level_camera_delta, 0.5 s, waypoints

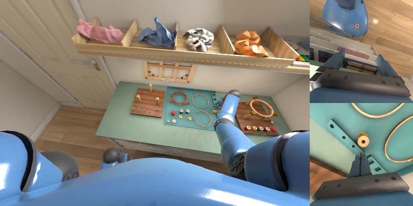R 569 787 467, 10 99 14, -79 0 62, 7. L -212 788 60, 0 100 0, -100 0 0, 94. Base. Camera 1665, 0 84 55, 100 0 0

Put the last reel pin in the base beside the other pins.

R439448497501485500493 L500500500 B500500500
